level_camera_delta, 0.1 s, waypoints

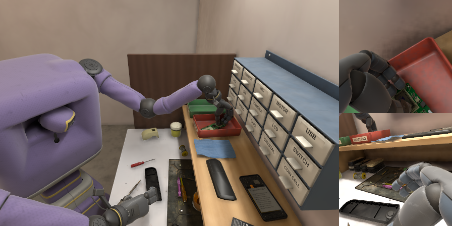R -94 566 426, -4 62 79, 98 -13 16, 66, tips 17 -1 106, 26 81 106, 7 81 106. L 235 470 735, -4 100 -2, -93 -5 -37, 19, tips 18 -19 106, 26 -54 107, 7 -54 107. Camera 650, 0 51 86, 100 -1 0

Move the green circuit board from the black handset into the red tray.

R500500500500500500501t500500500i500500500m500501500 L499505500500500500486t502470489i500521489m500513495
